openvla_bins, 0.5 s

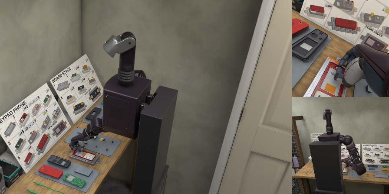R -373 291 1756, -17 94 29, -92 -26 29, 0, tips 15 31 90, 16 47 91, 5 37 58, -8 34 51, -18 33 47. Base. Camera 2077, 9 -84 -53

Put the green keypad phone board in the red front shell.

128 128 128 128 128 128 19 128 127 128 127 130 128 128 128 131 128 128 131 128 128 130 128 128 128
